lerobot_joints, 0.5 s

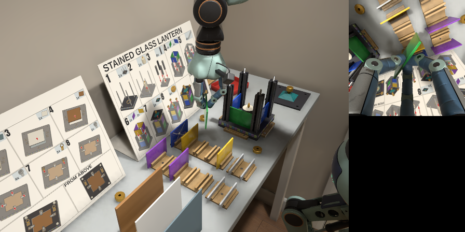R joints -20 11 108 -4 51 -2, 403 152 961, 1 0 -100, 91 42 1, 0, tips 0 -10 146, 6 4 145, -5 4 146. Torso joints 216. Base. Camera 158 774 1396, 39 -71 -58, -89 -46 -3
{"j1.pos": -20.5, "j2.pos": 11.2, "j3.pos": 107.7, "j4.pos": -4.4, "j5.pos": 51.2, "j6.pos": -2.1, "grip.pos": 0, "thumb_x.pos": 0.0, "thumb_y.pos": -10.4, "thumb_z.pos": 146.2, "index_x.pos": 5.9, "index_y.pos": 4.4, "index_z.pos": 144.9, "middle_x.pos": -5.3, "middle_y.pos": 4.3, "middle_z.pos": 145.6, "t1.pos": 216.0, "forward.pos": 0.0, "left.pos": 0.0, "turn_left.pos": 0.0}

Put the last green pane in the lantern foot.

{"j1.pos": -9.7, "j2.pos": -3.7, "j3.pos": 119.0, "j4.pos": -2.7, "j5.pos": 54.7, "j6.pos": -45.0, "grip.pos": 0, "thumb_x.pos": 0.0, "thumb_y.pos": 3.5, "thumb_z.pos": 138.9, "index_x.pos": -7.7, "index_y.pos": -4.7, "index_z.pos": 135.4, "middle_x.pos": 9.3, "middle_y.pos": -5.5, "middle_z.pos": 135.0, "t1.pos": 216.0, "forward.pos": 0.0, "left.pos": 0.1, "turn_left.pos": 0.0}
